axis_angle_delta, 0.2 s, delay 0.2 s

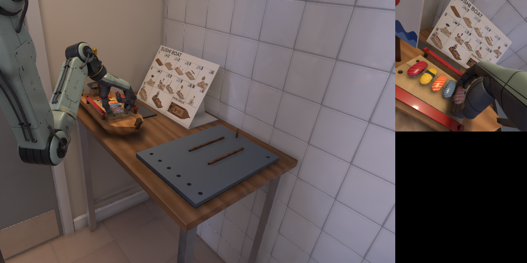R 352 401 921, 4 1 -100, 96 27 4, 58, tips 19 17 149, 31 94 150, 9 94 150, -13 49 75. Base. Camera 230 -644 1372, 38 80 -46, 92 -37 10

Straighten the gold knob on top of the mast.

position: -0.1 0.0 1.3; gripper: 5.8; thumb: 0.0 0.0 0.0; index: 0.0 0.0 0.0; middle: 0.0 0.1 0.0; ring: 0.0 0.0 0.4
base: 0.0 0.0 0.0
